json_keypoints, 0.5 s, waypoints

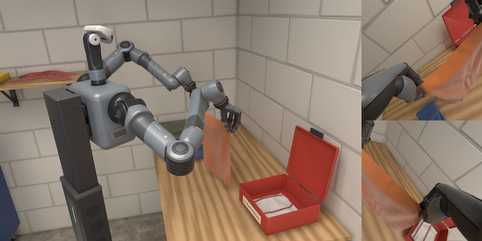R 463 -359 336, -4 1 -100, 99 -15 -4, 0, tips 13 45 122, 24 49 124, 6 52 126, -13 47 121. L 541 -108 332, -5 2 -100, -88 48 5, 0, tips 13 -43 123, 24 -50 124, 6 -51 127, -13 -48 121. Base. Camera -415 -1124 844, 58 73 -37, 77 -64 -6
{"right": {"points": [467.6, -360.4, 455.8, 452.8, -357.9, 336.3, 472.6, -360.8, 335.5], "thumb": [13.4, 44.6, 121.6], "index": [23.6, 48.5, 124.3], "middle": [5.6, 52.0, 126.3], "ring": [-12.6, 47.1, 121.3]}, "left": {"points": [546.8, -110.2, 451.6, 532.4, -103.0, 332.3, 549.9, -112.6, 331.2], "thumb": [13.0, -43.3, 123.1], "index": [23.7, -50.0, 124.0], "middle": [5.6, -51.2, 126.5], "ring": [-12.6, -47.7, 121.1]}, "base": [0.0, 0.0, 0.000]}

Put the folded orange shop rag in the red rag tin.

{"right": {"points": [454.9, -352.2, 416.5, 420.8, -346.8, 301.1, 440.2, -349.6, 297.0], "thumb": [22.7, 78.7, 100.8], "index": [21.8, 24.3, 111.1], "middle": [5.6, 35.0, 117.2], "ring": [-12.7, 47.9, 121.3]}, "left": {"points": [530.3, -108.8, 412.0, 499.5, -92.1, 296.8, 516.6, -101.6, 292.6], "thumb": [23.1, -82.1, 100.2], "index": [22.1, -28.8, 112.3], "middle": [5.6, -35.0, 117.0], "ring": [-13.0, -47.8, 121.1]}}
